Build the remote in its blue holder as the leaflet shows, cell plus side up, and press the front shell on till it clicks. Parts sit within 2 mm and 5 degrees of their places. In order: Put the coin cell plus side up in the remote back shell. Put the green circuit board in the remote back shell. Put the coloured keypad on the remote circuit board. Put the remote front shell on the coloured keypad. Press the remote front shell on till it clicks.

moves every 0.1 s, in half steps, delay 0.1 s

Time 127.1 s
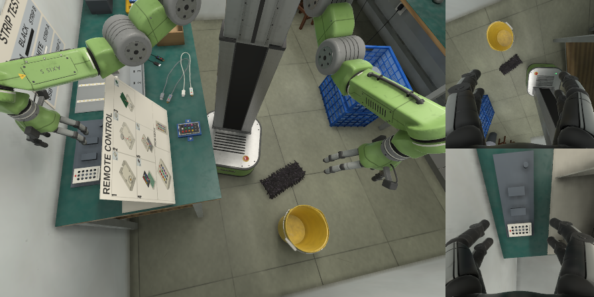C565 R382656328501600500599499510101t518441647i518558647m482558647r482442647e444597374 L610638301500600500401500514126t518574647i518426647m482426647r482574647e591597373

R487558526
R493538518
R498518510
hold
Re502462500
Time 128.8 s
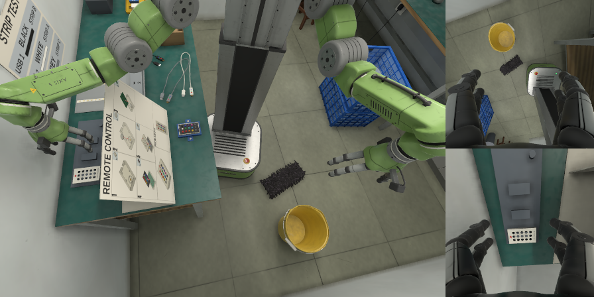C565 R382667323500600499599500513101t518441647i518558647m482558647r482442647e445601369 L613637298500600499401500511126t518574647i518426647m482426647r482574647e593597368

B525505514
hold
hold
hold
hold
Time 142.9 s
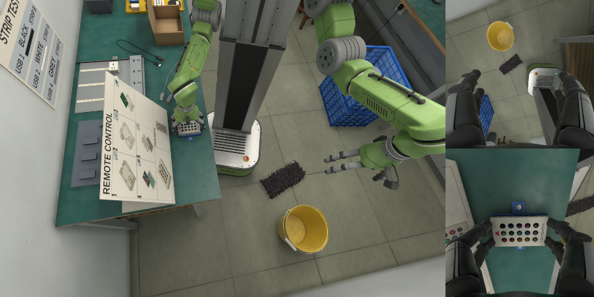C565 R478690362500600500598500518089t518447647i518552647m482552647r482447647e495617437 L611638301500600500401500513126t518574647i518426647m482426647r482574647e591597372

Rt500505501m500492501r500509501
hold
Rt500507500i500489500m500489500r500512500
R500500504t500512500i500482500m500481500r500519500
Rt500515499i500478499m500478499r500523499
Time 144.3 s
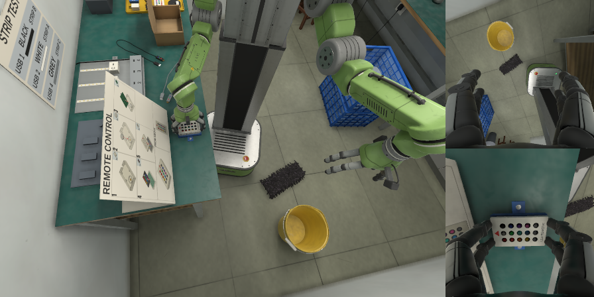C565 R478690362500600500598500518089t518447647i518552647m482552647r482447647e495617436 L611638301500600500401500513126t518574647i518426647m482426647r482574647e591597372

hold
Rt500507500i500490500m500489500r500512500
Ri500489500m500488500r500513500
hold
R498504500i500489501r500512501
R498506500i500490501m500489501r500511501
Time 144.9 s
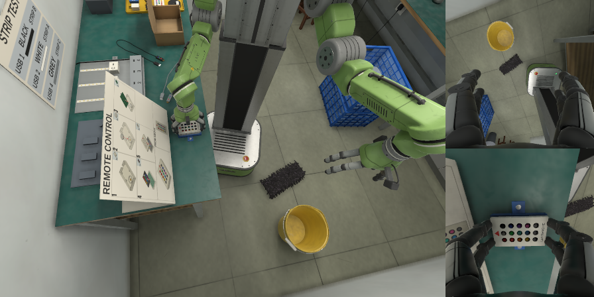C565 R478690362500600500598500518089t518447647i518552647m482552647r482447647e495617436 L611638301500600500401500513126t518574647i518426647m482426647r482574647e591597372

hold
R500502502
Rt500508500i500488500m500487500r500513500
Rt500509500i500486500m500485500r500515500
hold
Rt500508500i500488500m500487500r500513500
R500494500t500507501i500489501m500489501r500512501
R502470498t500506501i500490501r500511501
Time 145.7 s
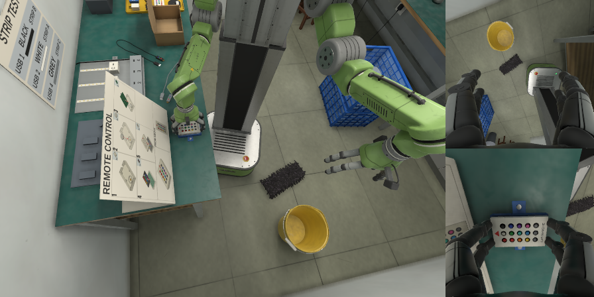C565 R478691362500600500598500518089t518447647i518552647m482552647r482447647e495617436 L611638301500600500401500513126t518574647i518426647m482426647r482574647e591597372

R502446490i500491501m500490501r500510501
R503432478t500508500i500488500m500487500r500513500
R505432468t500512500i500482499m500481499r500520500
R505440468t500514500i500479499m500479499r500522500
R505452474500500500500t500513500i500481499m500481499r500521500
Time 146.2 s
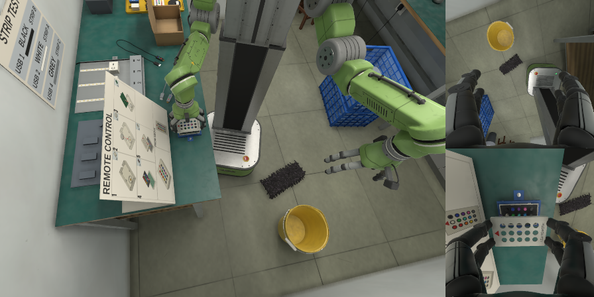C565 R479676357500600500598500518088t518447647i518552647m482552647r482447647e494617433 L611638301500600500401500513126t518574647i518426647m482426647r482574647e591597372

R504466482t500511500i500484500m500484500r500518500
R502478490t500510500i500486500m500486500r500516500
Rt500508500i500488500m500487500r500514500
Ri500489500m500489500r500513500
R500500502t500507500i500490500r500512500
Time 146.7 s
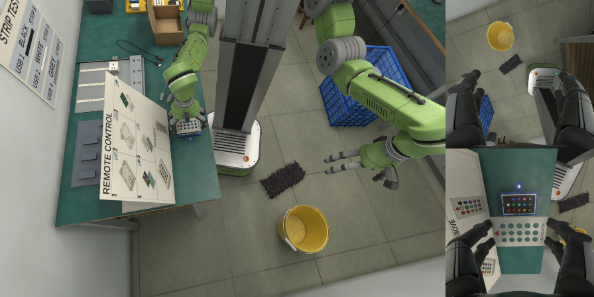C565 R480670353500600500598500518089t518447647i518552647m482552647r482447647e492617429 L611638301500600500401500513126t518574647i518426647m482426647r482574647e591597372

Ri500491500m500490500r500511500
Rt500506500m500490500
Ri500492501m500491501r500510501
Rt500505501r500509501
hold
Rt500507500i500488500m500487500r500513500
Rt500513500i500481500m500480499r500520500
R498504510t500516499i500476499m500476498r500525499
R493524532t500514500i500479500m500478499r500523500
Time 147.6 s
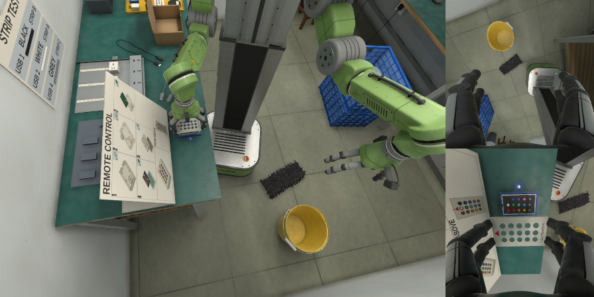C565 R480670353500600500598500518088t518447647i518552647m482552647r482447647e492617429 L611638301500600500401500513126t518574647i518426647m482426647r482574647e591597372

R489544548500500502500t500512500i500482500m500481500r500520500
R491560542t500510500i500485500m500484500r500517500
R495564526t500509500i500487500m500486500r500515500
R498556512t500508500i500489500m500488500r500513500
R498544502t500507500i500490500m500489500r500512500
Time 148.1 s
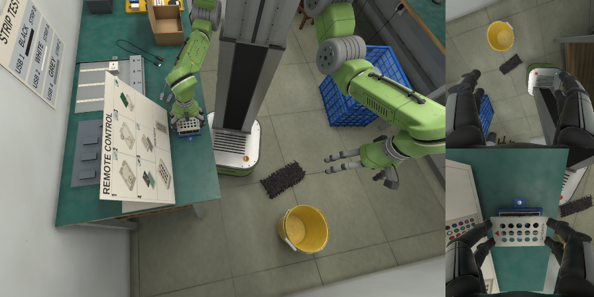C565 R478683362500600500598500518089t518447647i518552647m482552647r482447647e495616436 L611638301500600500401500513126t518574647i518426647m482426647r482574647e591597372

R500534500m500490500
R500524500t500506500i500491500r500511500
R500512502
hold
Rr500510501
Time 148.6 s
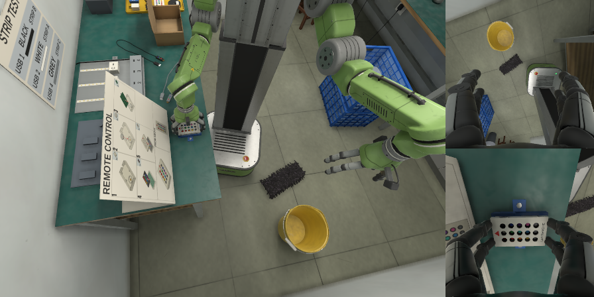C565 R478690362499600500598500518089t518447647i518552647m482552647r482447647e495617436 L611638301500600500401500513126t518574647i518426647m482426647r482574647e591597372

hold
hold
R500500500
R500500500500502498500t500507500i500490500r500512500
hold
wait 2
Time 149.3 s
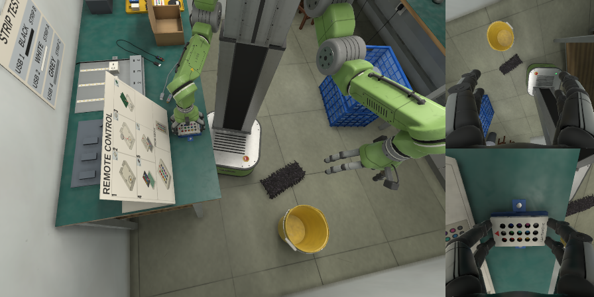C565 R478690361500600500598500517089t518447647i518552647m482552647r482447647e495617436 L611638301500600500401500513126t518574647i518426647m482426647r482574647e591597372

R500500502500498500500t500506501i500491501r500510501
R502500502
Rt500505501i500492501m500491501r500509501
Rt500508500i500489500m500488500r500513500
Rt500510500i500485500m500484500r500517500
Rt500512500i500482500m500482500r500520500
Rt500511500i500483500r500518500
Rt500510500i500485500m500484500r500517500
Rt500509500i500486500m500485500r500515500
Rt500508500i500487500m500486500r500514500
R498498502500500502500i500488500m500487500r500513500
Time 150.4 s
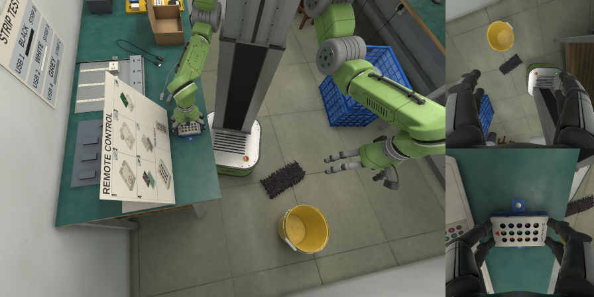C565 R478690362500600500598500518089t518447647i518552647m482552647r482448647e495617436 L611638301500600500401500513126t518574647i518426647m482426647r482574647e591597372

Rt500507500i500489500m500488500
Rr500512500
Rm500489500
Rt500507500i500490500
Rt500506500m500490500r500511500
Ri500491501r500510501
Ri500492501m500491501
R500504500t500505501r500509501
R500508500500500498500t500506500i500490500m500490500r500511500
R500508502t500509500i500486500m500485500r500515500
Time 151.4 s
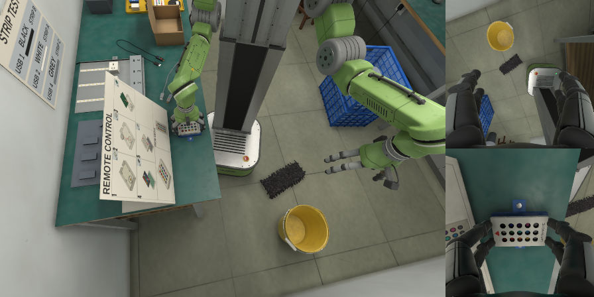C565 R478690362499600500598501518089t518447647i518553647m482553647r482447647e495617436 L611638301500600500401500513126t518574647i518426647m482426647r482574647e591597372

Rt500512500i500481500m500481500r500520500
Ri500483500m500482500r500519500
R500500502t500510500i500485500m500484500r500517500
Rt500509500i500486500m500486500r500515500
Rt500508500i500487500m500487500r500514500
Rt500506500i500491500m500490500r500510500
Rt500502500i500497500m500497500r500504500
Rt500499500i500501500m500501500r500499500
Rt500499500i500501500m500501500
Rt500498500i500502500m500502500r500498500
Rt500498500i500502500m500502500r500498500
Rt500498500i500502500m500502500r500498500
hold
R500498502t500499500
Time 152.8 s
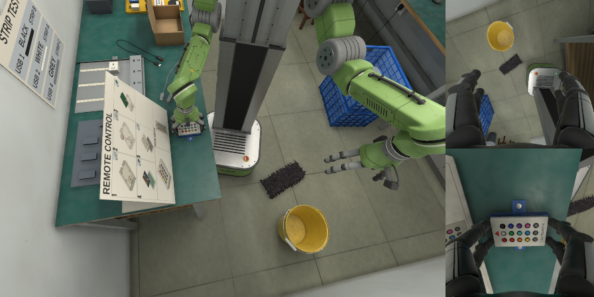C565 R478691362500600500598500518096t518444647i518555647m482555647r482444647e495617436 L611638301500600500401500513126t518574647i518426647m482426647r482574647e591597372

R500492502i500501500m500501500
R500484502
R500484500m500501500
R498486500i500501500
hold
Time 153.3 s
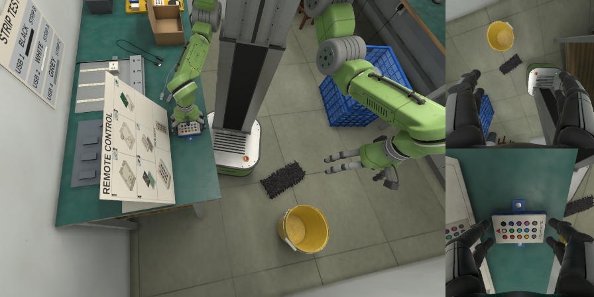C565 R478689362500600500598500518097t518443647i518556647m482556647r482444647e495617436 L611638301500600500401500513126t518574647i518426647m482426647r482574647e591597372

hold
R500500502
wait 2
Rt500506500i500495500m500495500r500505500
Rt500512500i500490500m500489500r500510500
Ri500489500m500488500r500511500
Rt500508500i500489500m500489500r500511500
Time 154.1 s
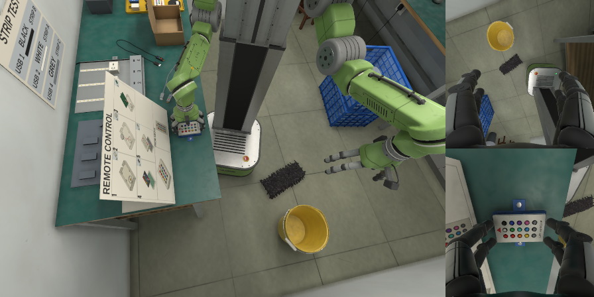C565 R478688362500600500598500518083t518451647i518550647m482549647r482450647e495617436 L611638301500600500401500513126t518574647i518426647m482426647r482574647e591597372

Rt500504500i500496500m500495500r500504500
Rt500503500i500495500m500496500r500504500
Rt500497500i500493499m500493499r500507499
Rt500513498i500472495m500474495r500528495
Rt500503500i500496500m500496500r500504500
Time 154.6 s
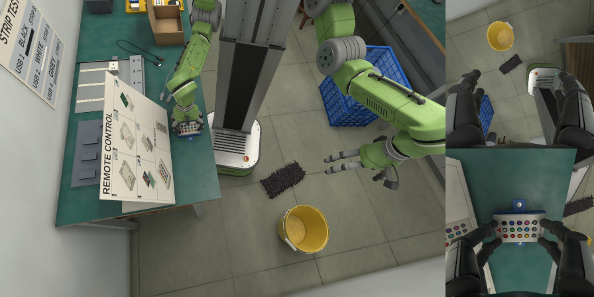C565 R478688362500600500598500518067t518456647i518539646m482538646r482461646e495617436 L611638301500600500401500513126t518574647i518426647m482426647r482574647e591597372

Rt500501500i500507501m500507501r500493501
Ri500514502r500486502
hold
hold
hold
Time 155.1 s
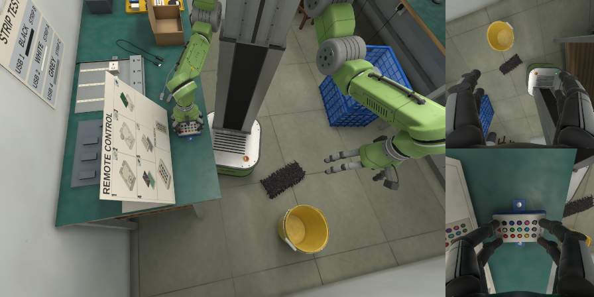C565 R478688362500600500598500518065t518459647i518540647m482540647r482460647e495617436 L611638301500600500401500513126t518574647i518426647m482426647r482574647e591597372

R500500502
R500502502
R500506502
R500506502498500500500
R500506502
Ri500501500r500499500
hold
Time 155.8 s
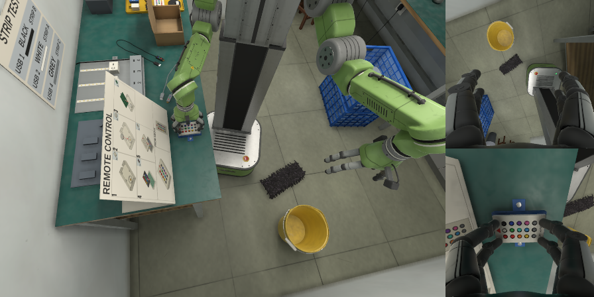C565 R478688362500600499598500518065t518459647i518540646m482541647r482459647e495617436 L611638301500600500401500513126t518574647i518426647m482426647r482574647e591597372

hold
R498510502
R498514502
R500518502
R500522502i500501501
R500526502r500499501
R498528502m500501501r500499501
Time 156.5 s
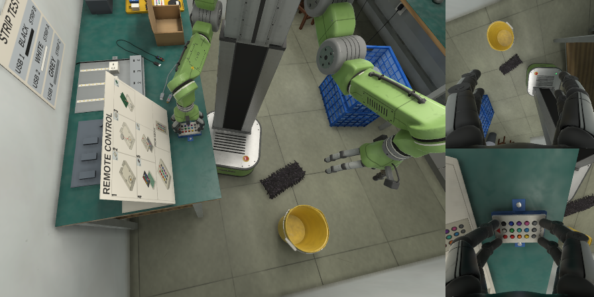C565 R478689362500600499598500518065t518459646i518540646m482540646r482459646e495617436 L611638301500600500401500513126t518574647i518426647m482426647r482574647e591597372

hold
Ri500502502
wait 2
R498522502r500499502
R498516502i500502503
R498510502
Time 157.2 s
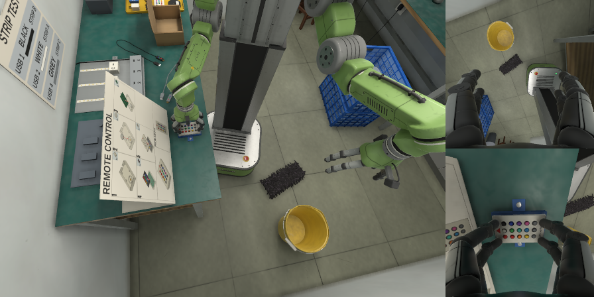C565 R478689362500600499598500518065t518459646i518540646m482541646r482459646e495617436 L611638301500600500401500513126t518574647i518426647m482426647r482574647e591597372

R500504502m500502501
R500504504i500503501m500501500r500498501
Rm500499500
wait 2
R500500504t500494500i500510500m500505500r500491500
R498494504t500489500i500518499m500511499r500483499
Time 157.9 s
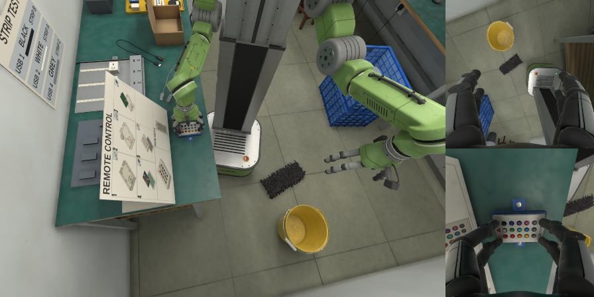C565 R478688362500600499598500518065t518459647i518540648m482541647r482460647e495617436 L611638301500600500401500513126t518574647i518426647m482426647r482574647e591597372

R498494502t500484500i500524498m500516500r500480499
Rt500487500i500513499m500514500r500488499
Rt500493500i500504499m500508500r500495499
Ri500498500
Rr500501500
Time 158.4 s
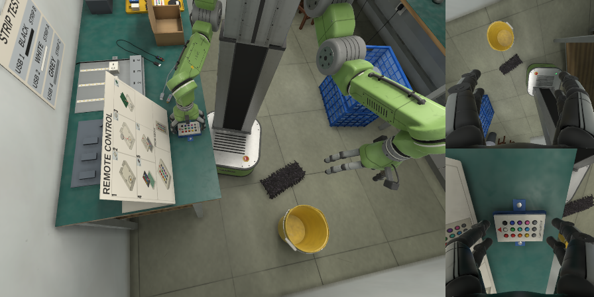C565 R478688362500600499598500518104t518442647i518562647m482558647r482440647e495617437 L611638301500600500401500513126t518574647i518426647m482426647r482574647e591597372

Ri500499500
Ri500499500
hold
R500504502
R500508502
R500512502
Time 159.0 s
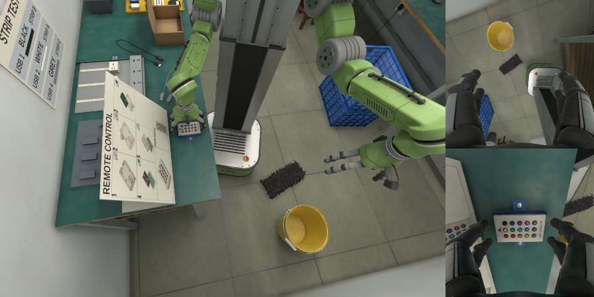C565 R478688362500600499598500518102t518441647i518559647m482559647r482441647e495617437 L611638301500600500401500513126t518574647i518426647m482426647r482574647e591597372

R500512502
R500510500
R500508500
hold
R500504502
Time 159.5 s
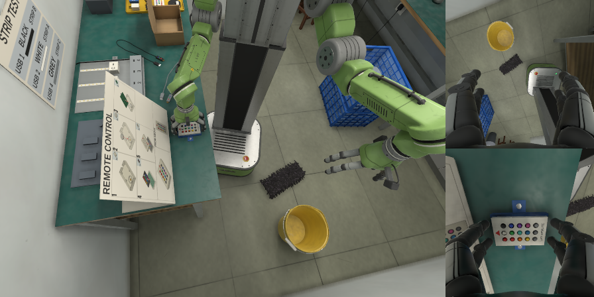C565 R478691362500600500598500518102t518441647i518559647m482559647r482441647e495617436 L611638301500600500401500513126t518574647i518426647m482426647r482574647e591597372

hold
hold
R498498500
hold
hold
R500500502
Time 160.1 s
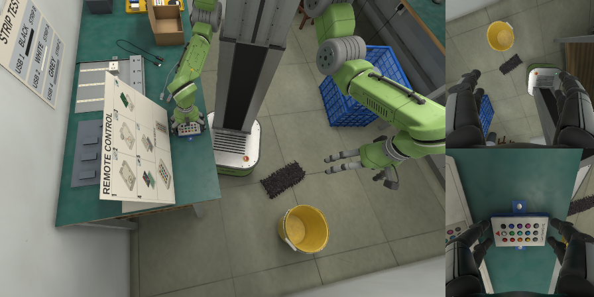C565 R478691362500600499598500518102t518441647i518559647m482559647r482441647e495617436 L611638301500600500401500513126t518574647i518426647m482426647r482574647e591597372

Rt500502500i500497500m500498500r500503500
Rt500504500i500495500m500496500r500505500
Rt500504500i500495500r500505500
Rt500503500i500495500m500496500r500504500
Rt500502500m500496500r500503500
Rt500502500
Rt500505501i500489501m500490501r500511501
Rt500521499i500466497m500468497r500533497
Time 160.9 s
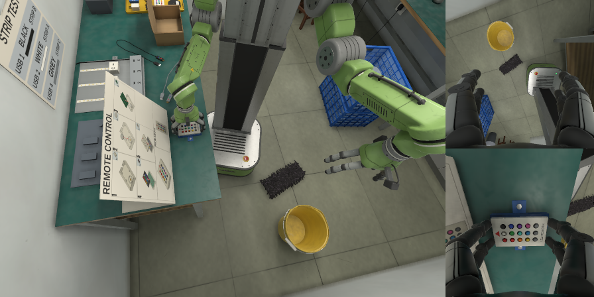C565 R478691362500600499598500518092t518446647i518554646m482554647r482446646e495617436 L611638301500600500401500513126t518574647i518426647m482426647r482574647e591597372

Rt500534496i500449489m500450490r500551489
Rt500531497i500454491m500455492r500547491
Rt500524498i500463495m500464495r500538495
Rt500516499i500473498m500474498r500528498
Rt500511500i500481500m500482500r500520500
Rt500505500i500489500m500490500r500512500
Rt500503501i500492501m500493501r500509501
R500498502t500502500i500494500m500496500r500507500
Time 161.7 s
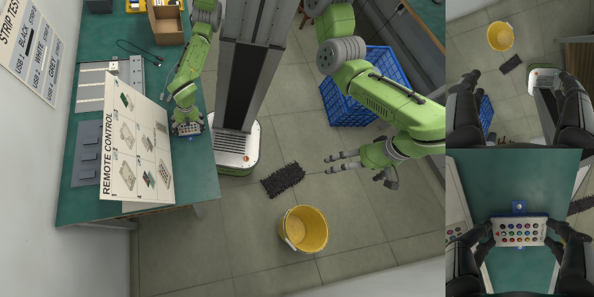C565 R478691362500600500598500518089t518446647i518552647m482552647r482447647e495617436 L611638301500600500401500513126t518574647i518426647m482426647r482574647e591597372

Rt500501500i500496500m500497500r500505500
R500496500t500502500i500494500m500495500r500507500
Rt500504501i500492501m500492501r500510501
Rt500505501i500490501m500491501r500511501
Rt500506501i500489501m500490501r500513501
Rt500509500i500485500m500486500r500517500
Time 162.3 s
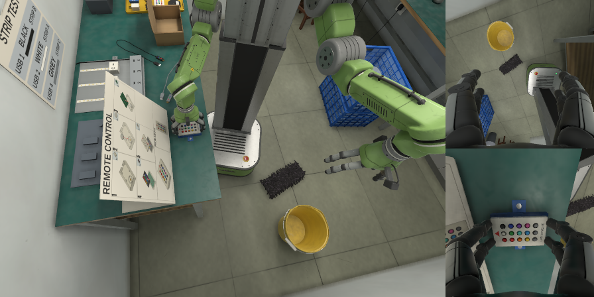C565 R478691362500600500598500518089t518447647i518552647m482552647r482447647e495617436 L611638301500600500401500513126t518574647i518426647m482426647r482574647e591597372

Rt500512499i500480499m500481499r500522499
Rt500513500i500479499m500480499r500523499
R500500502t500511500i500481499m500482499r500520499
R498502502t500509500i500484500m500485500r500517500
R498504502t500506500i500488500m500489500r500514500
Rt500504500i500491500m500492500r500511500
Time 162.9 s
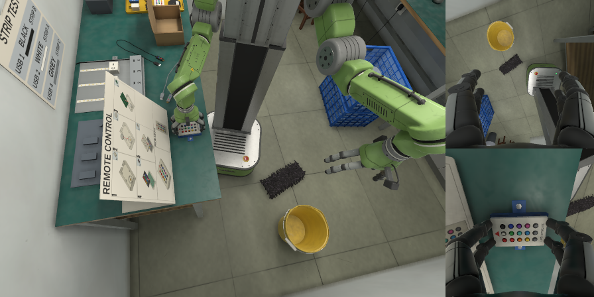C565 R478691362500600500598500518088t518447647i518552647m482552647r482447647e495617436 L611638301500600500401500513126t518574647i518426647m482426647r482574647e591597372

Rt500503500i500493500m500494500r500509500
Rt500502500i500494500m500495500r500507500
Rm500495501
Rt500501500i500496500m500496500r500505500
Ri500498500m500499500r500502500
Rt500499500i500500501m500501500r500499500
Rt500499500i500501500r500499500
Rt500498500i500502500m500502500r500498500
Rt500497500i500502500m500502500r500497500
Rt500494500i500506500m500505500r500495500
Ri500505500r500495500
Rt500497500
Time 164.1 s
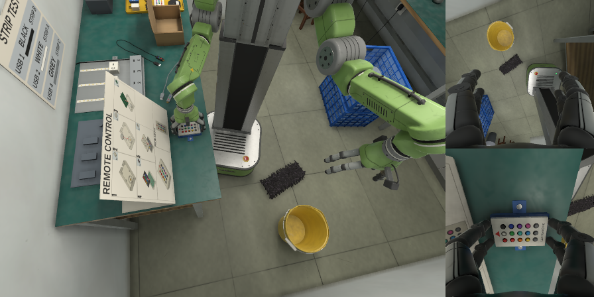C565 R478691362500600499598500518098t518442647i518556647m482556647r482443646e495617436 L611638301500600500401500513126t518574647i518426647m482426647r482574647e591597372

hold
Rm500501500
Rt500501500
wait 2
R500496502
R500478502
R500454500
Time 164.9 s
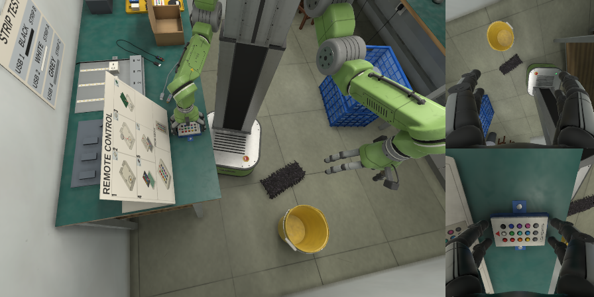C565 R478691362500600500598500518103t518440647i518560647m482560647r482440646e495617436 L611638301500600500401500513126t518574647i518426647m482426647r482574647e591597372

R502424498
R502406498
R502404494
R502414490
R502436492502500500500
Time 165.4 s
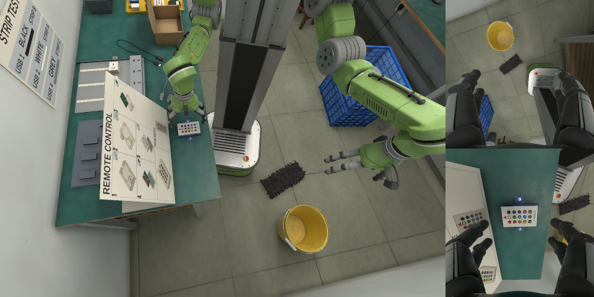C565 R478670361500600499598500518103t518440647i518560647m482560647r482440646e495615436 L611638301500600500401500513126t518574647i518426647m482426647r482574647e591597372

R500458494
R500480498
R500492500
hold
hold
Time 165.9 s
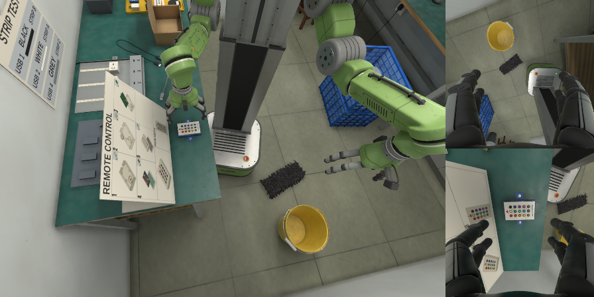C565 R478662359500600500598500518103t518440647i518560647m482560647r482440646e494614434 L611638301500600500401500513126t518574647i518426647m482426647r482574647e591597372

R500500502
hold
hold
hold
hold
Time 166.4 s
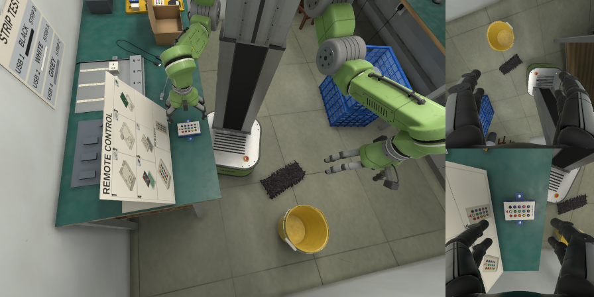C565 R478662359500600500598500518103t518440647i518560647m482560647r482440646e494614434 L611638301500600500401500513126t518574647i518426647m482426647r482574647e591597372

hold
hold
hold
hold
hold
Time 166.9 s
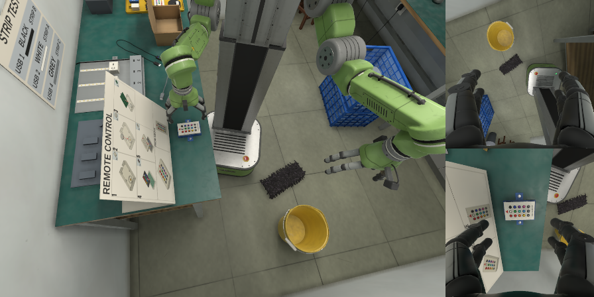C565 R478662359500600500598500518103t518440647i518560647m482560647r482440646e494614434 L611638301500600500401500513126t518574647i518426647m482426647r482574647e591597372

done
